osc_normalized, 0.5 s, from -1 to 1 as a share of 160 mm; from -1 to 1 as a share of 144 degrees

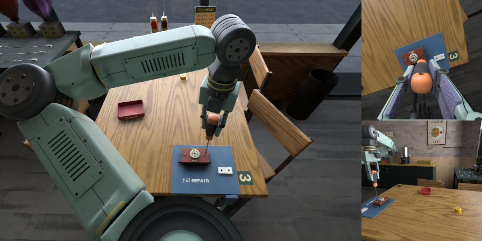R 542 -91 209, 0 0 -100, -36 -93 0, 31. Base. Head 0 50. Camera 233 0 597, 64 0 -77, 0 -100 0

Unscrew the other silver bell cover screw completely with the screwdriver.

[-0.014, -0.016, -0.002, 0.000, 0.000, -0.404, 0.64, 0.000, 0.000, 0.000, 0.000, 0.000]
